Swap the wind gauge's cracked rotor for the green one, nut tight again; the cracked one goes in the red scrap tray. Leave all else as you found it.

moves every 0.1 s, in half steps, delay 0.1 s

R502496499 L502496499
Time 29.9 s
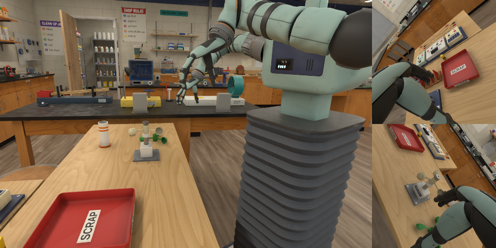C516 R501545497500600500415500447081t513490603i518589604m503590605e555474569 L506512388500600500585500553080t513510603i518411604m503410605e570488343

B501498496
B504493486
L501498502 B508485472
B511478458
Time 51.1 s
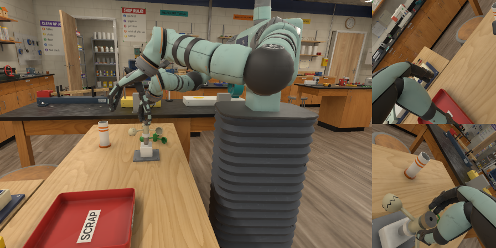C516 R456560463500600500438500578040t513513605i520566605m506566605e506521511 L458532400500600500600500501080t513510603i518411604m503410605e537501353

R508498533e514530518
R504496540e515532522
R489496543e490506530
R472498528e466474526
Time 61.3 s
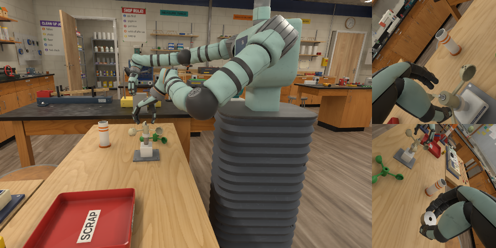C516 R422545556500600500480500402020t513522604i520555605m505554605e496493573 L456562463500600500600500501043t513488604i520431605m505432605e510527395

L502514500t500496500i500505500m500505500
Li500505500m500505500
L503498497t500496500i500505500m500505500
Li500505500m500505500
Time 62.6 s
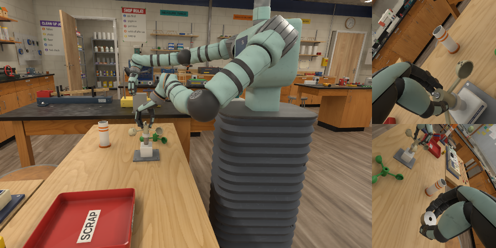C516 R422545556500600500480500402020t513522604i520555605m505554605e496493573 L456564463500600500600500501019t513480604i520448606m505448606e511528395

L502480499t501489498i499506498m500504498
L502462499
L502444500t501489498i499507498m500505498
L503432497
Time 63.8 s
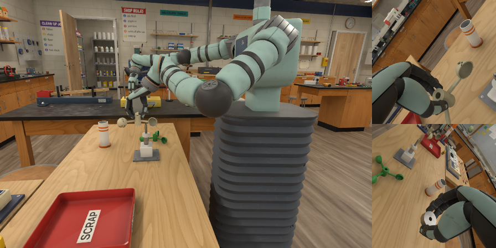C516 R422545556500600500480500402020t513522604i520555605m505554605e496493573 L452549435500600500600500501016t513478604i520448606m505449605e520519373

L490524402e546480448
L490524402500498502500e545480454
L489526400
L489526400
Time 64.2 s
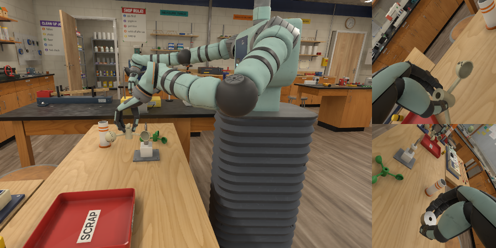C516 R422545556500600500480500402020t513522604i520555605m505554605e496493573 L449555413500600500600500502016t513478604i520448606m505449605e530515362

L490524402
L490524402
L490524402
L490526402
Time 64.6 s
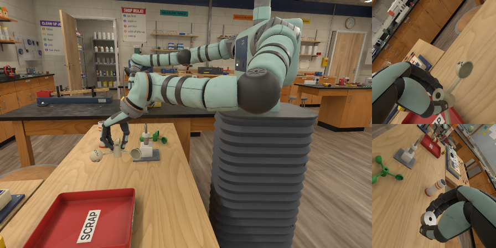C516 R422545556500600500480500402020t513522604i520555605m505554605e496493573 L446562390500600500600500502016t513478604i520448606m505449605e537511357

L490524402500498500500
L490524402
L490522409
L492520417
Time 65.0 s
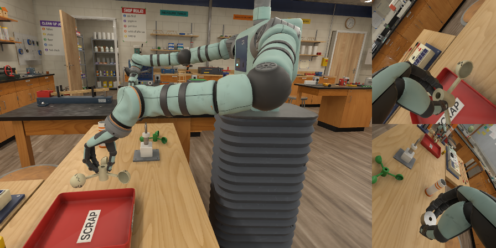C516 R422545556500600500480500402020t513522604i520555605m505554605e496493573 L444568369500600501600500503016t513478604i520448606m505449605e538510355

L493514438498498501500
L495508462
L501502482
hold
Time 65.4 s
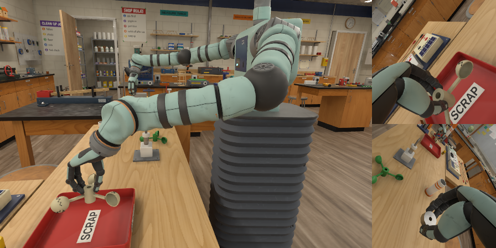C516 R422545556500600500480500402020t513522604i520555605m505554605e496493573 L442571356500600500600500504016t513478604i520448606m505449605e537510356

hold
L501496502
Rt502507499m500497499 L501498502
L499512504
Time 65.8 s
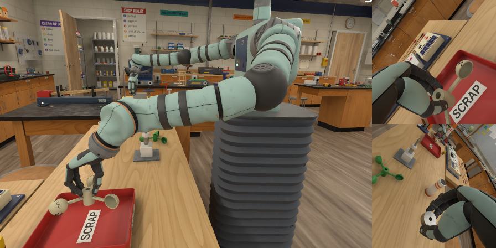C516 R422545556500600500480500402020t513522604i520555605m505554605e496493573 L442572356500600500600500504016t513478604i520448606m505449605e537510356

L499528506502500499500i499507498m500504499
L497542505
L494552507502500499500
L496546507502500499500
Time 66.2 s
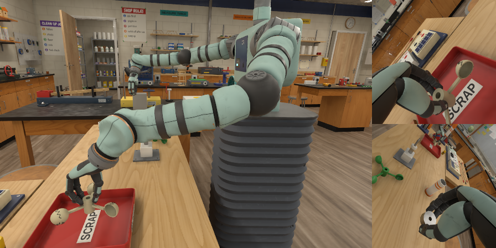C516 R422545556500600500480500402020t514522604i520555605m505554605e496493573 L441581357501600502600499504016t513477604i520448606m505449605e534515361

L499532506
Rt499507498 L501522504
L501514502
L501512502
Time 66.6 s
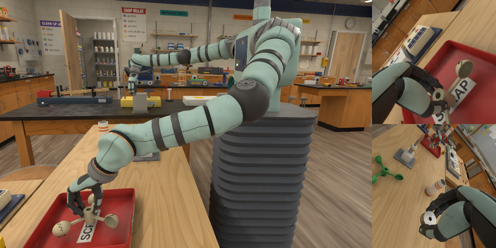C516 R422545556500600500480500402020t513522604i520555605m505554605e496493573 L440588358501600502600499504016t513477604i520448606m505449605e532519364

L501512502500500500500
L501506502
hold
hold
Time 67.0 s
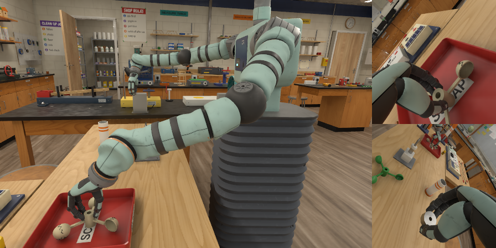C516 R422545556500600500480500402020t513522604i520555605m505554605e496493573 L440590358501600502600499503016t513477604i520448606m505449605e531520365

L502498500t501494499i499504499m500502499
L502494500t501500500i500501500m500501500
L502480500t500501500i500499500m500499500
L503466503t500501500i500498500m500498500
L504456516t500502500i500497500m500497500
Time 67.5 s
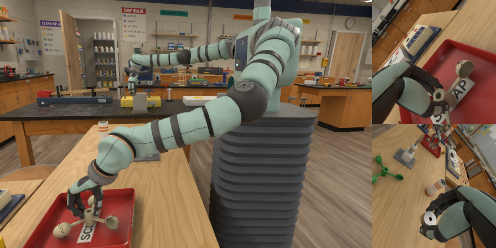C516 R422545556500600500480500402020t513522604i520555605m505554605e496493573 L440586358501600502600499504019t513480605i521447606m505448606e532518363

L506452533500502500500t500502500i500497500m500497500
L510454558500504500500t500508500i500490500m500490500
L513462584500504500500t500512500i500486500m500485500
L514466599500506500500t500516500i499483499m500482500
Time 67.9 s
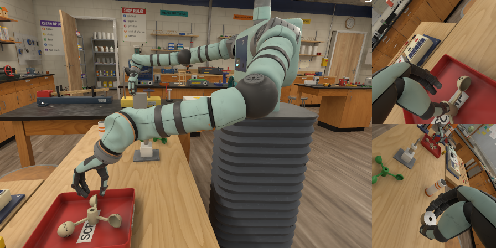C516 R422545556500600500480500402020t513522604i520555605m505554605e496493573 L442577371501600502600499502035t513486605i521438606m505439606e535515359

L513466602500506500500t500510500
L515466603502506500500t500504500
L515466603502506500500i500498500
L515466603500506500500
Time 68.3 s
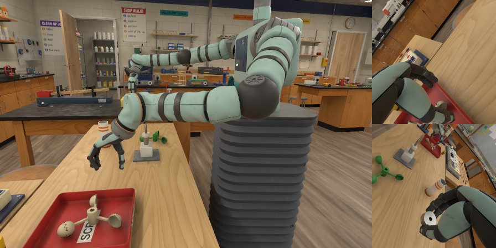C516 R422545556500600500480500402020t513522604i520555605m505554605e496493573 L444570393501600502600499497056t513495605i520426605m505427606e535517361

L515466603500506500500
L514466605
L515464603500506500500
L515466601500506500500
